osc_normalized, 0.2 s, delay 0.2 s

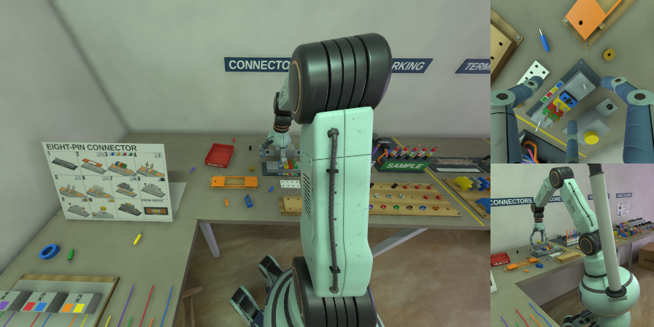R 327 -323 105, 0 1 -100, 86 -52 -1, 100, tips 0 -58 147, 50 29 147, -50 29 147. Base. Head -45 45. Camera 39 153 609, 50 -50 -71, -70 -71 0

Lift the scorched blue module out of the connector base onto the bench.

[0.010, -0.101, -0.065, 0.002, -0.006, -0.109, -0.41, 0.000, 0.000, 0.000, 0.000, 0.000, 0.000, 0.000, 0.000, 0.000, 0.000, 0.000, 0.000, 0.000, 0.000]
